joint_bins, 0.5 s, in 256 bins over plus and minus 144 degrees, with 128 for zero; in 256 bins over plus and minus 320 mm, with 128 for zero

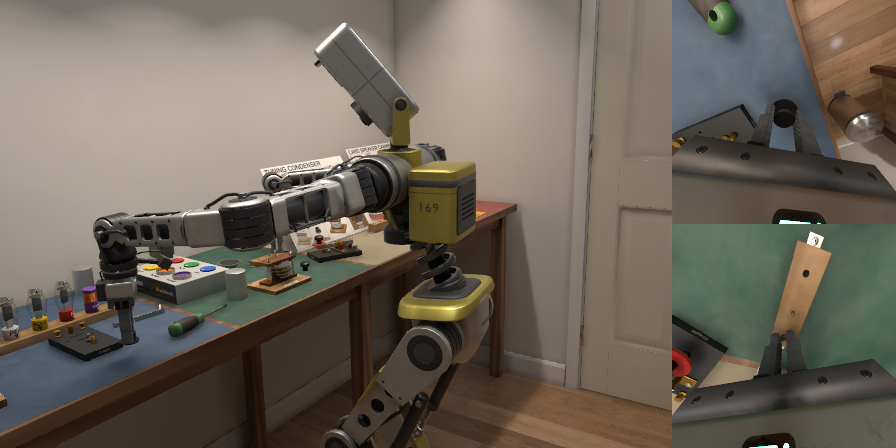R joints 80 30 -84 73 -99 88 -69, 539 -174 31, 0 0 -100, 93 37 0, 9. L joints 73 85 -79 82 89 -85 41, 378 554 55, 0 0 -100, -71 71 0, 27. Torso joints 345. Base. Camera -539 1303 501, 49 -84 -21, -87 -50 -4

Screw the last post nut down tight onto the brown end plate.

131 128 129 129 130 132 128 0 128 128 128 128 128 128 128 27 128 128 128 128
